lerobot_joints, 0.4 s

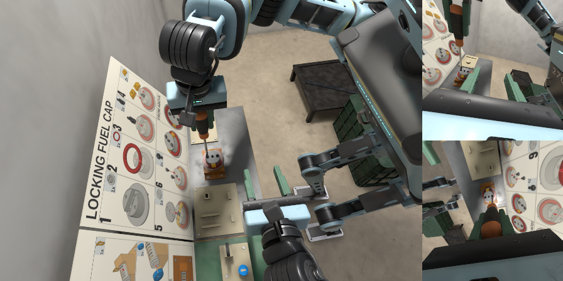R joints 145 5 -89 62 -73 102 -32, 575 -10 206, 0 0 -100, 100 2 0, 29. L joints 82 54 -36 118 -54 57 -45, 460 117 171, -1 -97 -25, -100 1 1, 54. Torso joints 289. Base. Camera 558 311 649, 0 -53 -85, -99 11 -7
{"right_j1.pos": 145.3, "right_j2.pos": 4.8, "right_j3.pos": -89.1, "right_j4.pos": 61.7, "right_j5.pos": -72.9, "right_j6.pos": 102.0, "right_j7.pos": -32.2, "right_grip.pos": 26, "left_j1.pos": 82.2, "left_j2.pos": 54.1, "left_j3.pos": -36.1, "left_j4.pos": 117.5, "left_j5.pos": -54.3, "left_j6.pos": 56.9, "left_j7.pos": -45.2, "left_grip.pos": 49, "t1.pos": 289.3, "forward.pos": 0.0, "left.pos": 0.0, "turn_left.pos": 0.0}

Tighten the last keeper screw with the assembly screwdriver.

{"right_j1.pos": 143.1, "right_j2.pos": 4.1, "right_j3.pos": -85.2, "right_j4.pos": 60.3, "right_j5.pos": -76.7, "right_j6.pos": 104.1, "right_j7.pos": -81.6, "right_grip.pos": 0, "left_j1.pos": 82.2, "left_j2.pos": 54.1, "left_j3.pos": -36.1, "left_j4.pos": 117.5, "left_j5.pos": -54.3, "left_j6.pos": 56.9, "left_j7.pos": -45.3, "left_grip.pos": 49, "t1.pos": 289.3, "forward.pos": -0.1, "left.pos": 0.0, "turn_left.pos": 0.0}
